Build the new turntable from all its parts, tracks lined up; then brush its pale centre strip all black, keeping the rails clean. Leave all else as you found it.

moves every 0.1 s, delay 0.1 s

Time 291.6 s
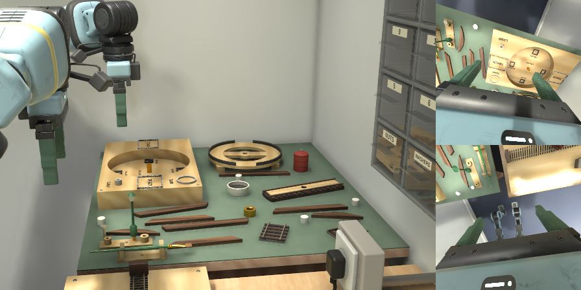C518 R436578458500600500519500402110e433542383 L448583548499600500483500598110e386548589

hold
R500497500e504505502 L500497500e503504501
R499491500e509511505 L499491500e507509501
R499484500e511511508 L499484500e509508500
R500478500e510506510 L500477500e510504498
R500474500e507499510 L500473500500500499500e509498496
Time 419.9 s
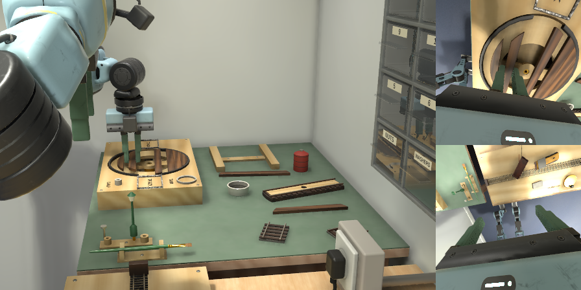C518 R456552430500600500519500402110e457531361 L447618575499600500599501513016e371555582

L491501499
L495501499
L498501499500500500510
L499501500500500500505
hold
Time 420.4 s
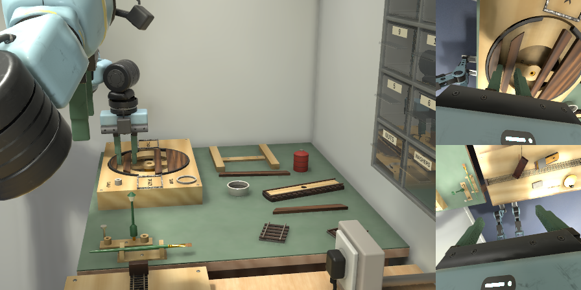C518 R456552430500600500519500402110e457531361 L444618574500600500599501513026e368556582

hold
hold
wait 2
L500495500
L501490499500501500500e502495500
L505488499500506500500e507494499
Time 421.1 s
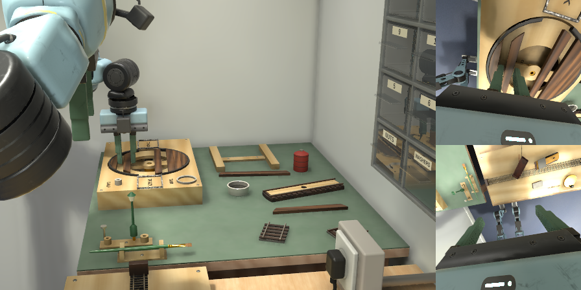C518 R456552430500600500519500402110e457531361 L444617574499600500599501513021e367556582

L510489499500512501503
L515490498500515501500
L519491497500517500500
L520492497500518500500
L521493498500518500500
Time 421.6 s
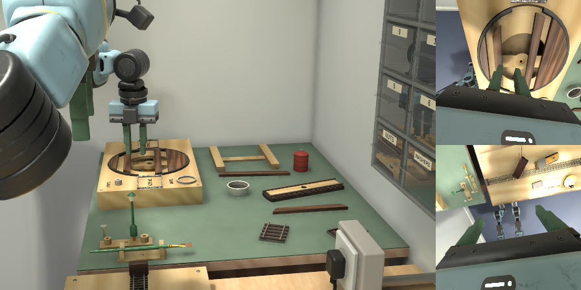C518 R456552430500600500519500402110e457531361 L451612573499600500599501488024e374553581

L522494498500517500500
L521495497500517500503
L517496498500513500500
L512497499501509500500
L506499499501505499500
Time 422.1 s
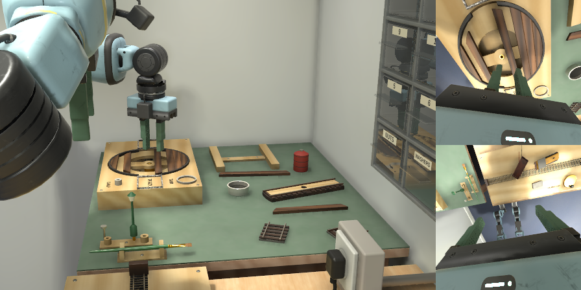C518 R456552430500600500519500402110e457531361 L461609572498600500592502460027e385553578

hold
L500500500500500500500
hold
hold
hold
B502502496
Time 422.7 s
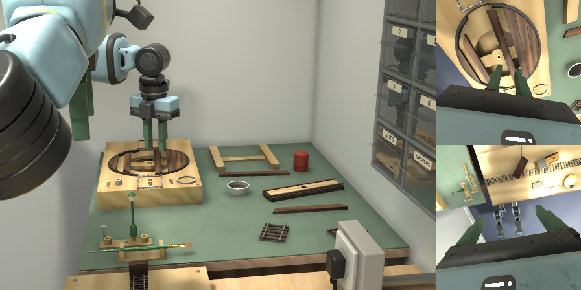C518 R456552430500600500519500402110e457531361 L462609572498600500591502458027e386553578

B507506485
B513512469
B520518454
B526523442
B529526434
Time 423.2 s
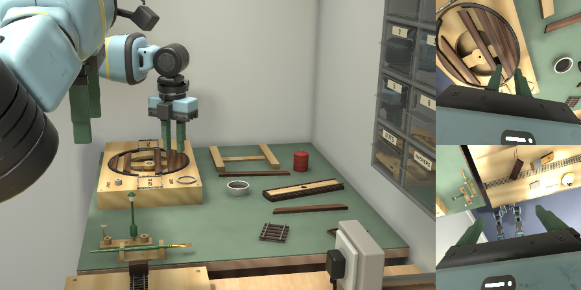C518 R461552426500600500508500400110e453531356 L482608566499600500586501448027e412553580

B530526431
B530526432
B528524437
B523520447
B518515459
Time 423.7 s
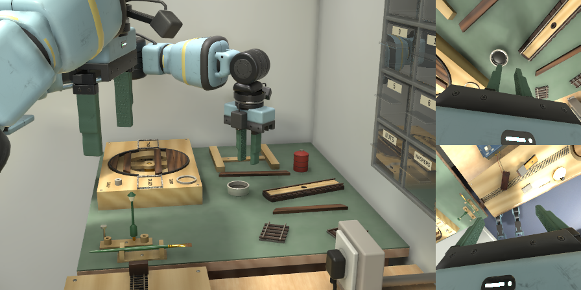C518 R469552415500600500485500401110e446531349 L521609547498600501572502430027e451553577

B511510474
hold
hold
hold
hold
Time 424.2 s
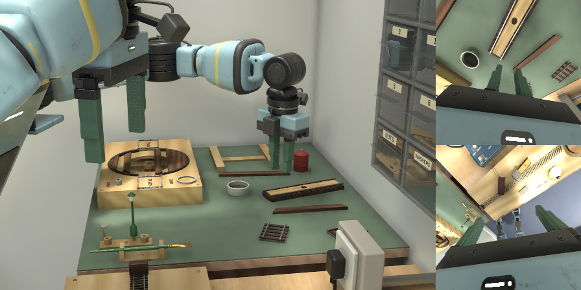C518 R471552411500600500477500403110e443531347 L534609538498600501566502425027e467553574

hold
hold
hold
L500500500
L504502498500503500500
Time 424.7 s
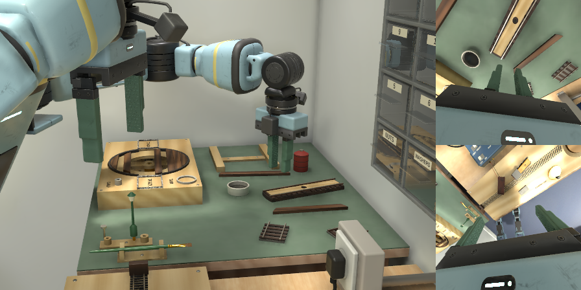C518 R471552411500600500477500403110e443531347 L534609538499600501566501425027e467553574

L508505495500507500500
L513508492500512500500
L516511490500516500500
L517514489500518500500
L517515489499518500500
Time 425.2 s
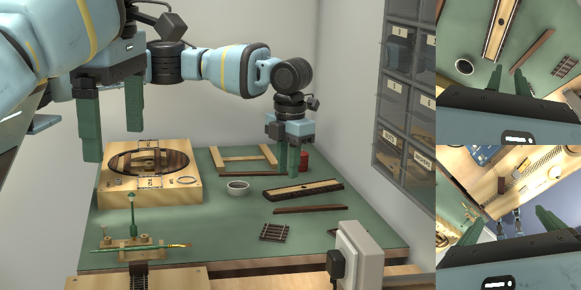C518 R471552411500600500477500403110e443531347 L539612535499600501552501415027e471554569

L518515489499518500500
L517515490500517500500
L514513491500515499500
L510512494500511499500
L506508497500507500500
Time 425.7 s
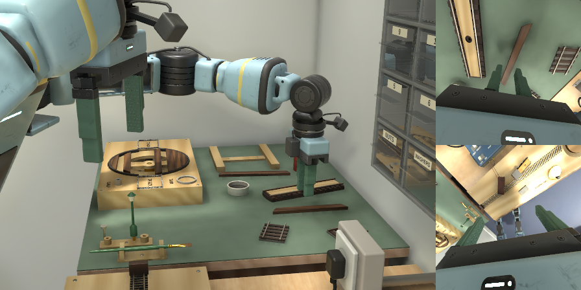C518 R471552411500600500477500403110e443531347 L548620529499600500523501403027e478558559

L504505498500504500500
L502503499500502500500
L501502499500502500500
hold
hold
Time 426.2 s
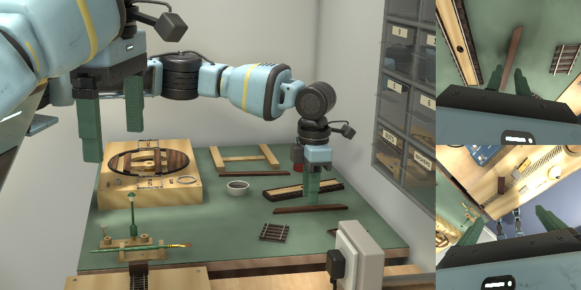C518 R471552411500600500477500403110e443531347 L550623528498600500514500401027e480559556

hold
L500507500
L500514500500501499500
L500516500e500503500
L500512500
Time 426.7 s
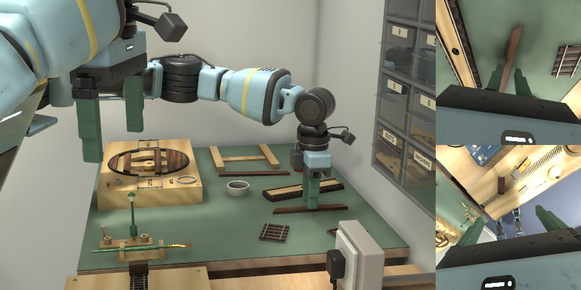C518 R471552411500600500477500403110e443531347 L550627528499600500513500401027e480561556

L500506500
hold
hold
L500500500500500500485
hold
hold
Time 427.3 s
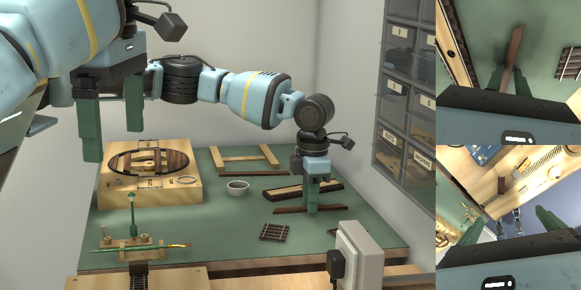C518 R471552411500600500477500403110e443531347 L550629528499600500513500401020e480561556

hold
hold
L500497500500500500495
L500493500
L500491500
L499492500
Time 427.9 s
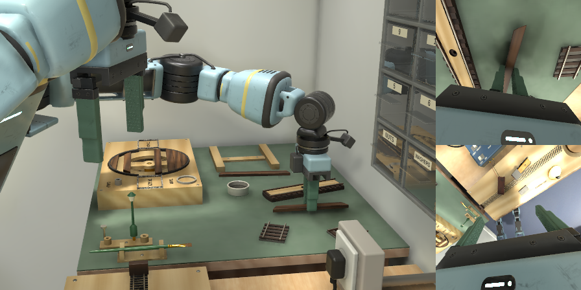C518 R471552411500600500477500403110e443531347 L550627528499600500513500401016e480560556

hold
hold
L501500500
hold
L500500500
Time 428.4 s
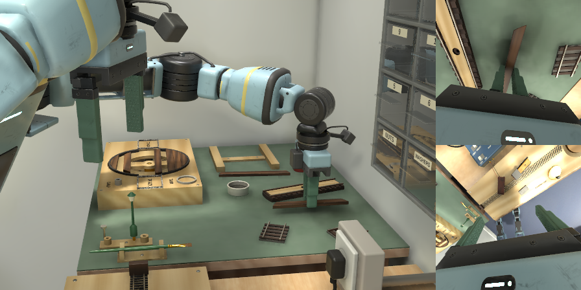C518 R471552411500600500477500403110e443531347 L550626528499600500513500401016e480560556

L498499501500499500500
L492494504500496500500
L485489508500492500500
L474486513500487500500
L465485517500483500500
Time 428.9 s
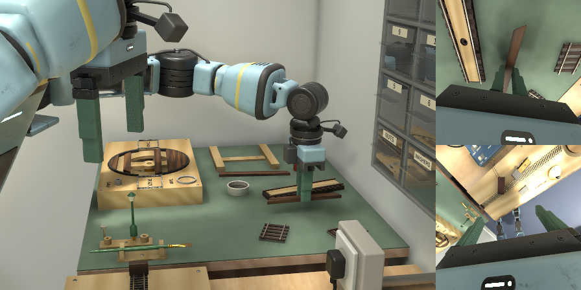C518 R471552411500600500477500403110e443531347 L546622530500600500521501402016e477559561

L460487521499481500500
L458491521499480501500e467493535
L456493522500480501500
L457494521500481501500
L457495522500481501500
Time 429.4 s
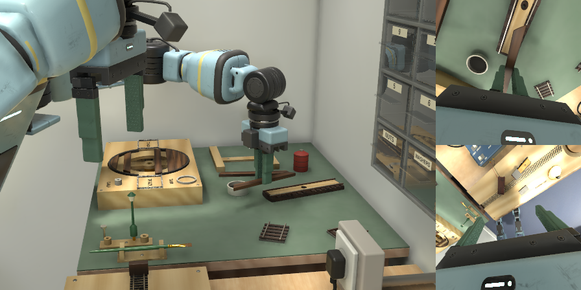C518 R471552411500600500477500403110e443531347 L523617541500600500554500416016e460555580

L457495522500481501500
L457495522499481501500
L457495521499481501500
L457495521500481501500
L457495521500480500500
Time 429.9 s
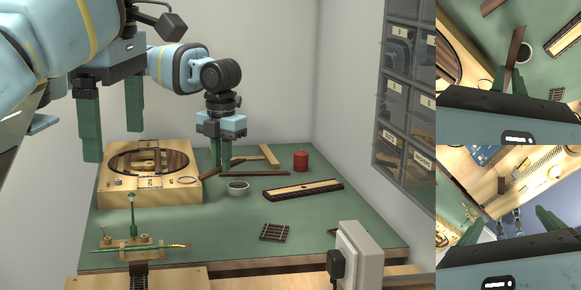C518 R471552411500600500477500403110e443531347 L500614553499600499581500441016e437554593

L457495521500481500500e452501512
L456495522500481501500e451503509
L457495522500481501500e450501505
L458495521500481500500e448501502
L457497521500481500500
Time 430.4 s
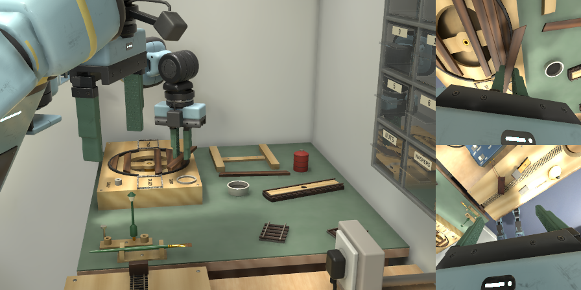C518 R471552411500600500477500403110e443531347 L474611565500600500597500477016e404555599

L458498521500481500500
L460502520500482501500e451500491
L464506518500484501500e457502489
L474508513500488501500
L484509509500492500500
